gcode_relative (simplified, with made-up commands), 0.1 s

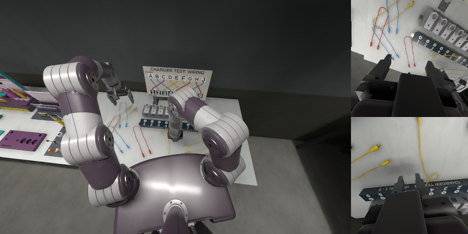R 330 -60 99, 14 -3 -99, 18 98 0, 32. L 520 232 334, 0 0 -100, 0 -100 0, 94. Base. Camera 11 -10 907, 52 -8 -85, -15 -99 0

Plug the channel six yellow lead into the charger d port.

T1 G91 G1 X-15.2 Y9.0 Z-1.3 A1.0 B5.8 C0.0 S32.5
